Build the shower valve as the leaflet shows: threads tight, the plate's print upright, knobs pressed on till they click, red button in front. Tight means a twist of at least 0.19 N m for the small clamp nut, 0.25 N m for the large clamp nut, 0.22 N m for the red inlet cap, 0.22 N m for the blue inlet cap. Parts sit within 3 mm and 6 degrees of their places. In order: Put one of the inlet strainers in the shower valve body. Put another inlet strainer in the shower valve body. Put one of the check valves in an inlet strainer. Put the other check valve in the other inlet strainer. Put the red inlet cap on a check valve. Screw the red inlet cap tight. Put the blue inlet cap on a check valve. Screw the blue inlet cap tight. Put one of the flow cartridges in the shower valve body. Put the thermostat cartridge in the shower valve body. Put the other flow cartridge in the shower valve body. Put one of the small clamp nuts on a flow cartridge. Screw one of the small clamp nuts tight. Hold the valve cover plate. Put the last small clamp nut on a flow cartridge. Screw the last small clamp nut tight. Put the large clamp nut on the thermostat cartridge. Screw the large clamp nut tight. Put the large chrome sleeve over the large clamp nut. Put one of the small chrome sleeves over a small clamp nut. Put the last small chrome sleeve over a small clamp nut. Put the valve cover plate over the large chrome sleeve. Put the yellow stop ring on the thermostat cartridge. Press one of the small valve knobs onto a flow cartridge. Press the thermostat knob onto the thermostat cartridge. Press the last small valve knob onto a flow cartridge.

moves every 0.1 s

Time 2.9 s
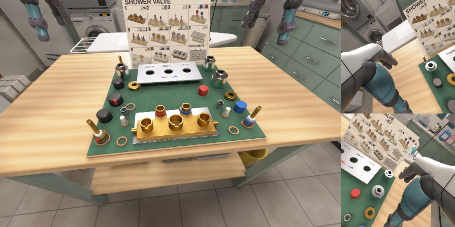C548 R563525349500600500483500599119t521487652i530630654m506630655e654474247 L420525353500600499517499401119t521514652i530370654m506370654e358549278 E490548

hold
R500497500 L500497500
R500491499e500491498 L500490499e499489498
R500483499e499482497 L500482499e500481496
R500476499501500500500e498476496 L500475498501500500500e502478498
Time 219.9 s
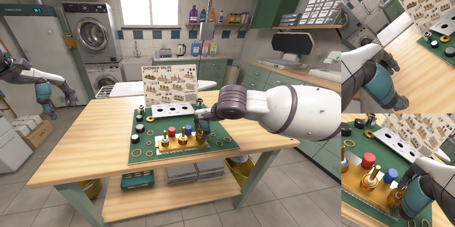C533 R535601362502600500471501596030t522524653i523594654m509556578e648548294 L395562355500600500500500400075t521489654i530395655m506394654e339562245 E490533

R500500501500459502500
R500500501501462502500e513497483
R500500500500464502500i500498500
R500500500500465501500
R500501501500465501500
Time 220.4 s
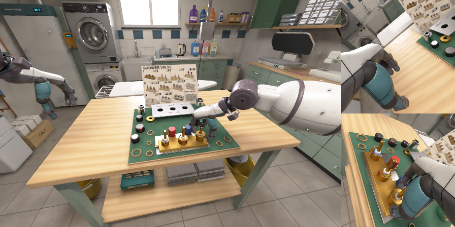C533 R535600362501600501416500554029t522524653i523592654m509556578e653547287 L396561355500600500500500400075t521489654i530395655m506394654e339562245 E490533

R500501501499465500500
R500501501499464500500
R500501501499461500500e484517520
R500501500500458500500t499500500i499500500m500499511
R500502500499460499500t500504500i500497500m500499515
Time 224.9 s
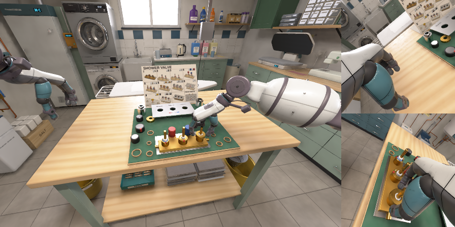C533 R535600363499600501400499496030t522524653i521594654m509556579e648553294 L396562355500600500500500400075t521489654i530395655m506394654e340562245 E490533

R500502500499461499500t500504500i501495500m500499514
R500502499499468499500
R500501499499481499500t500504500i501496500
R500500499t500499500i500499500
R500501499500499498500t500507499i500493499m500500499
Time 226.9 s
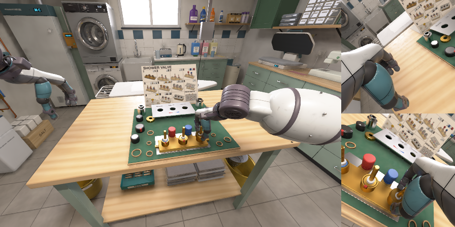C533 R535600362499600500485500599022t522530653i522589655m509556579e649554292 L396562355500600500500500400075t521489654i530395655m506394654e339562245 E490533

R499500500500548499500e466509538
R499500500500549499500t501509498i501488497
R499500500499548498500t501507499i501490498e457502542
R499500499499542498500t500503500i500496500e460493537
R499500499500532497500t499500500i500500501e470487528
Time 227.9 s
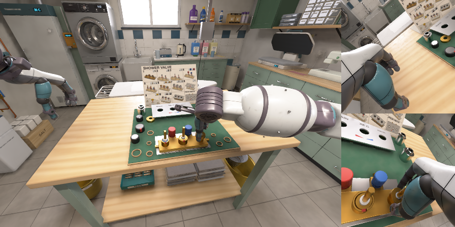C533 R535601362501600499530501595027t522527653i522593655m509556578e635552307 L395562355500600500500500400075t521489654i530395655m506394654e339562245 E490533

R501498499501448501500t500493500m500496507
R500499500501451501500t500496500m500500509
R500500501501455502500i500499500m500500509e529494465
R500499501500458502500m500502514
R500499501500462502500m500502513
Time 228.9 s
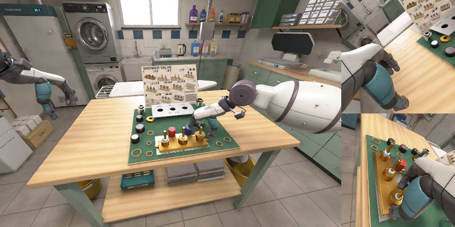C533 R535601362500600501406499533033t522522653i522594655m508555601e652550288 L396562355500600500500500400075t521489654i530395655m506394654e339562245 E490533

R500501500499462499500i499500500m500499499e484515520
R500501500499458499500m500499498
R499502500499459499500t500503500i500496500m500500493
R499501500499463499500t500505500i501494500
R500500499499474499500m500500495
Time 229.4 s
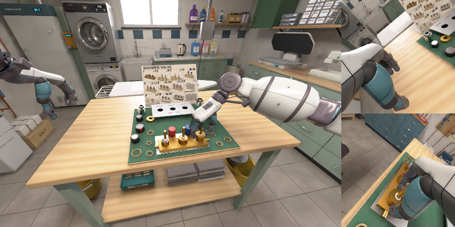C533 R535600362498600500407498463027t522525653i522590655m508555594e642556300 L396562355500600500500500400075t521489654i530395655m506394654e340562245 E490533

Rt500504500i501495500
R501500499500501498500t500501500i500497500
R500500499500507498500t500509498i501490498m500500497
R500500500500517499500t501517496i502482495m500499496
R501500500500533500500t501519496i502481495
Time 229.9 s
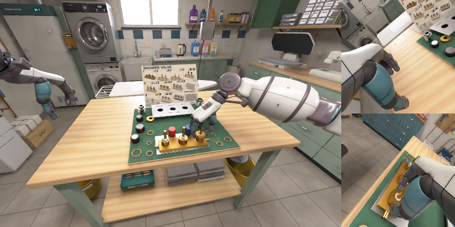C533 R535601362501600500403500478023t522527653i523586654m508554591e642556300 L396562355500600500500500400075t521489654i530395655m506394654e340562245 E490533

R502500500500543501500t501520496i502482496m500500496
R502499500501542501500m500500496e524489472
R501499499501539501500t502518496m500500496
R501500499501537501500t502516497i502483496m500500496
R501499499501537500500t502514498i502485497m500500496
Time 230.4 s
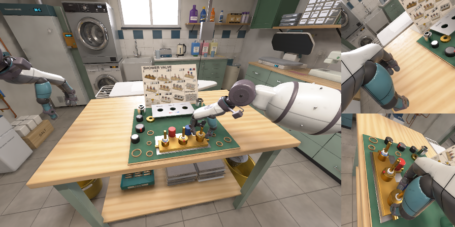C533 R535601362500600499414501550023t521528653i522587655m508555586e652553288 L396562355500600500500500400075t521489654i530395655m506394654e340562245 E490533

R501499499501537500500t502513498i502487497
R501499498502537500500t502512498i502488498m500500496
R501499498502538500500t502510498i501489498m500500496
R500500499501540500500t502508498i501489498
R500500499500542499500t502506499i501490498m500500497
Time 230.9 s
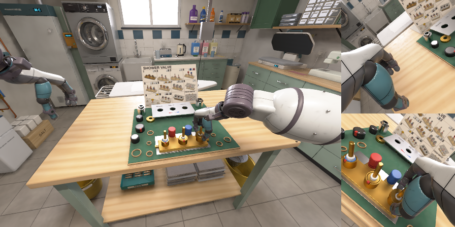C533 R535601363499600499468500595023t522529653i522588655m508555581e651554289 L396562355500600500500500400075t521489654i530395655m506394654e339562245 E490533

R500500499500546499500t501506499i501490498m500501498e474507531
R500500499500550499500i501489498
R500500499500553498500t500508499i501487498e457508545
R500500499499552498500t500505499i501491498e452505545
R499500499499542498500t500501500i500498500e460495536
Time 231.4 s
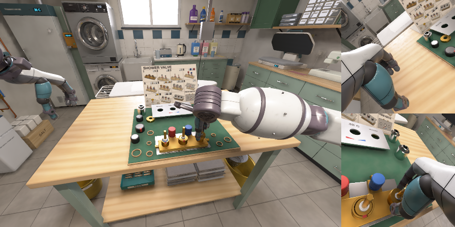C533 R535601363497600500556501583023t522528653i522589655m508556579e634558308 L396562355500600500500500400075t521489654i530395655m506394654e340562245 E490533

R499500498499528497500t500499500i500501500e473485525
R500500498500510497500i500501500
R500501499500491498500t500499500
R500501499500469499500t500498500i500500499e527491479
R501500500500453500500t500496500i500502500
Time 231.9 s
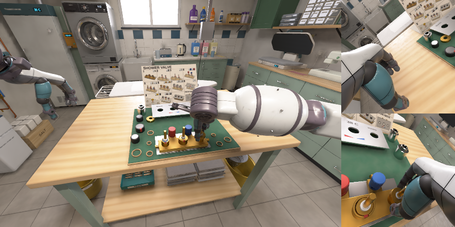C533 R535601362501600500543500590027t522527653i522592655m508556579e632552310 L396562355500600500500500400075t521489654i530395655m506394654e340562245 E490533

R501498499500447500500t500495500i500503500m500500503
R501498499500448501500m500496507e540492457
R500499500501452502500m500498513
R500499501501456502500m500500511
R500500501500459502500m500501510
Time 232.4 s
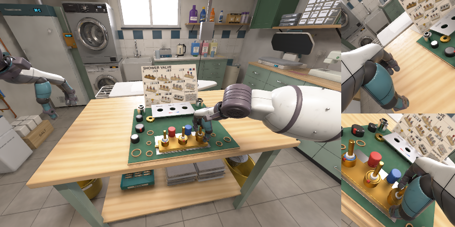C533 R535601362501600500455500590031t522522653i522595655m508554591e650549291 L395561355500600500500500400075t521489654i530395655m506394654e339562245 E490533

R500500501500463502500i500499500m500502509
R499500500500465501500m500502509e505496493
R499501500500465500500
R499500501500465500500i499500500m500502503
R500501500499465500500m500502501
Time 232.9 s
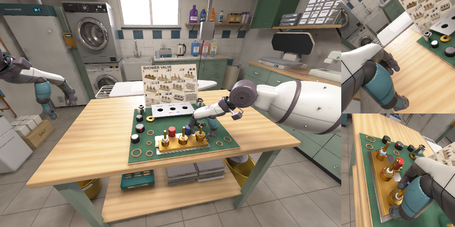C533 R535600362500600501409500542032t522522653i522594655m509555600e652548288 L396561355500600500500500400075t521489654i530395655m506394654e339562245 E490533

R500501500499464500500m500501498
R500501500500461499500m500500497e482520521
R500501500500458499500t499501500i500498500m500499496
R500502500499460499500t500504500i501495500m500498495
R499501499499465499500t500505500i501494500
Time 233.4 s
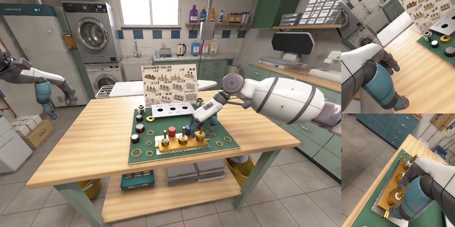C533 R535601362498600501404499471028t522524653i522591655m509555595e643556298 L396562355500600500500500400075t521489654i530395655m506394654e340562245 E490533

R500500499499478498500i501494500
Rt500499500i500499500
Rt500504499i500495499m500500498
R501500499500500499500t500513498i501487497m500500496
R500500500500501500500t501521496i503479495
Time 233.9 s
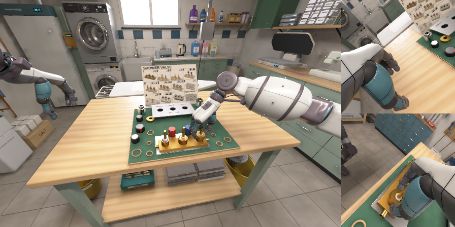C533 R535601362500600500409500458023t522527653i522587654m509555591e639558303 L396562355500600500500500400075t521489654i530395655m506394654e340562245 E490533

R500500500500516500500t501520496i503479495m500499496
R501500500500536500500t501521495m500500496e524492475
R501500499501543500500t501519496i502482496m500500496
R502499499501542501500t502517496i502484496m500500496
R501499500501541501500t503515497i502485497m500500496
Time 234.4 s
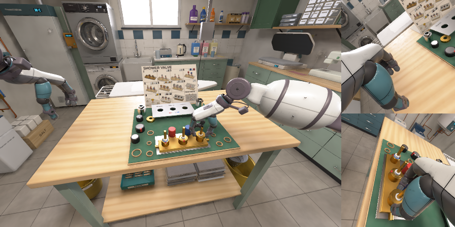C533 R535601363501600499403501522022t520528653i522587655m509555586e648555293 L396562355500600500500500400075t521489654i530395655m506394654e340562245 E490533

R501499499501539501500t503514498i502486497e516490480
R501499499502537501500t503512498i502488497m500500496
R501499498502536501500t502511498
R501499498501536500500t502510498i501488498m500500496
R500499499501537500500m500500497
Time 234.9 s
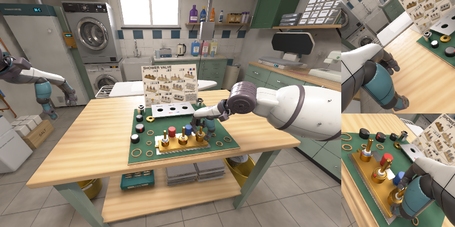C533 R535601362500600499440501580023t521529653i523588655m509555581e653552287 L396562355500600500500500400075t521489654i530395655m506394654e339562245 E490533

R500499499501539500500t503512498i502484497m500501497
R500499499501541499500t503511498i502485497
R500499499500544499500t502510498i501486497
R500500499500548499500t502509498i501487497
R499500499500549499500t501508499e461508541
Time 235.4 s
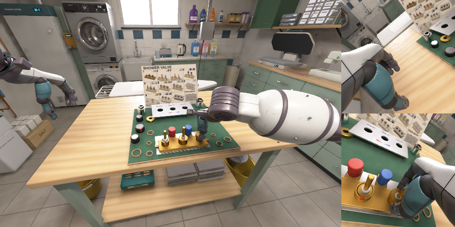C533 R535601363498600500517501598023t523529653i522589655m509556579e644556298 L396562355500600500500500400075t521489654i530395655m506394654e339562245 E490533

R499500499500549498500t500507499i501489498
R499500499499543498500t500503499i500495499e460501537
R499500498499534498500t500501500i500501500e469486529
R500500498499518497500t501499500e483483517
R500499499499502497500
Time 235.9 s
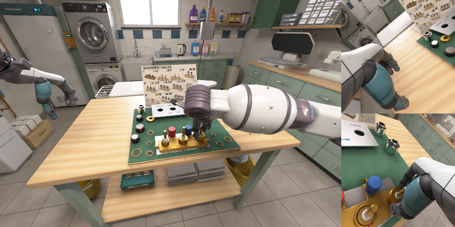C533 R535601362499600500568500573025t522528653i522591655m509556579e628554313 L396562355500600500500500400075t521489654i530395655m506394654e340562245 E490533

R500499500500480499500t501498500i500499500
R500500499500459500500t500498500i500501500e536491470
R501499498500449500500t500495500i500504500m500500502
R501499499501447500500t499495500m500500503e544491456
R500499500501450501500m500498511
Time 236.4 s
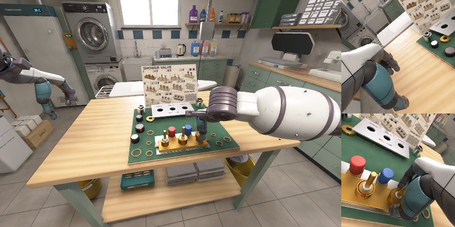C533 R535601362502600500496500600032t522523653i522595655m509556581e643550300 L395561355500600500500500400075t521489654i530395655m506394654e339562245 E490533

R500499500501454502500m500496512
R500500501500457502500i499499500m500500514
R500501501500460501500m500503511
R500500501500464501500i500499500m500503509e508496489
R499500500500465501500m500502506
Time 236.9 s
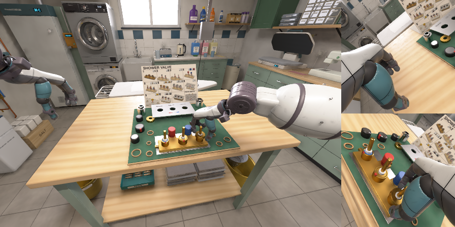C533 R535601362501600500428500569032t522522653i521595655m509555598e653548287 L396562355500600500500500400075t521489654i530395655m506394654e339562245 E490533

R499500500500465501500m500501504
R500501500499465500500m500502501
R500501501499465500500
R500501500500463500500m499502499e485515518
R499501500500459499500m499501499
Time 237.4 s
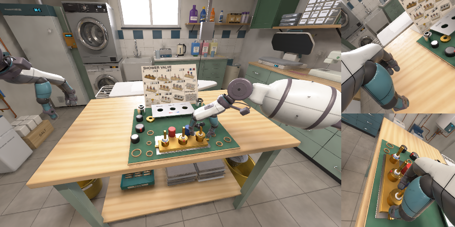C533 R535601362499600501400499507033t522522653i522594655m508557599e649552292 L396562355500600500500500400075t521489654i530395655m506394654e339562245 E490533

R500502500499458499500t499502500i500496500m500498495
R500501500499462499500t499505500i500494500m500497494
R500500499500472498500i500494500
R500500499499487498500t500504500i500495500
R500500499499499498500t501500500
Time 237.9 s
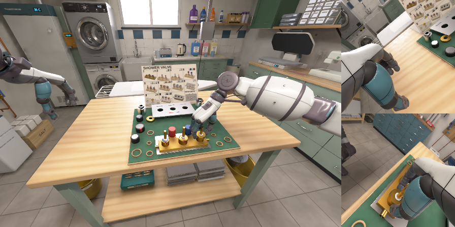C533 R535601362499600500408499460025t521525653i522588655m508554593e640557302 L396562355500600500500500400075t521489654i530395655m506394654e340562245 E490533

R501500499500505499500t501509499i502490498m500500497
R501500500500514500500t501517497i502482496m501499496
R501500500500530500500t502519496i503481495
R501500499500542500500m500500496
R501499499501543501500t501516497i502484496m500500496
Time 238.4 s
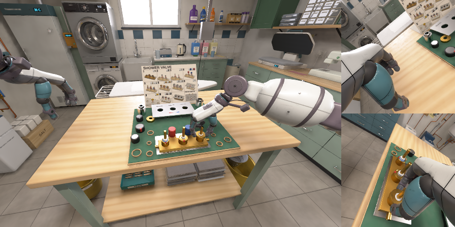C533 R535601362501600499400501507022t520527653i523586655m509554589e646555295 L396562355500600500500500400075t521489654i530395655m506394654e340562245 E490533

R502499499501540501500t502514498i502485497m500500496e519490476
R501499499501539501500t502513498i501486497m500500496
R501499499501538501500t503512498i502487497m500500496
R501499498501537501500t502510498i501489498m500500496
R501499498501537500500t502509498i501490498m500500496
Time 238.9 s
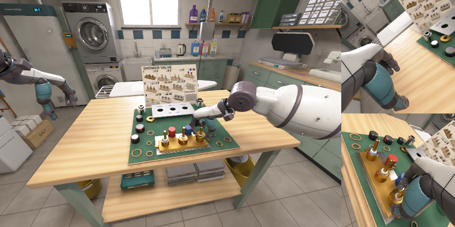C533 R535601363500600499429501571023t520528653i522588655m509555583e652553287 L396562355500600500500500400075t521489654i530395655m506394654e339562245 E490533

R501499498501538500500t503508499i501490498m500500496
R500499498502540500500t502506499
R500499499501542499500t502506499m500501497
R500499499501545499500t501507499i501488498e475506530
R500499499500549499500i501487498
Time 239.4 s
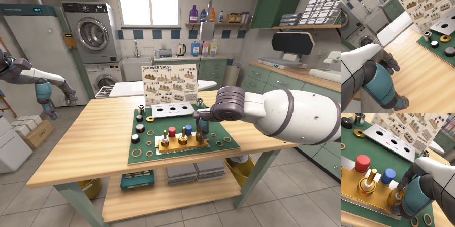C533 R535601363498600499501501600023t522529653i522589655m509556579e646555295 L396562355500600500500500400075t521489654i530395655m506394654e339562245 E490533

R500500499500553499500e457508544
R500500499500553498500t500505499i501491498
R499500499500543498500t500502500i500497500e459496537
R499500498500530498500t499500500i500501500e472483526
R500499498500512498500t500499500i500501500
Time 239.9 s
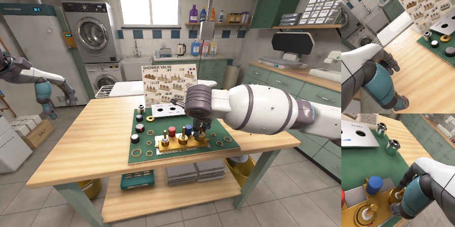C533 R535601362498600501569500573025t521528653i522591655m509556579e629555313 L396562355500600500500500400075t521489654i530395655m506394654e340562245 E490533

R500500499499493498500t500499500
R501500500500471498500t500498500i500500499e522491482
R501500500500454499500t501496500i500502500
R501499498500448500500t500495500i499504500m500500503e546491457
R501499499501448501500m500499511
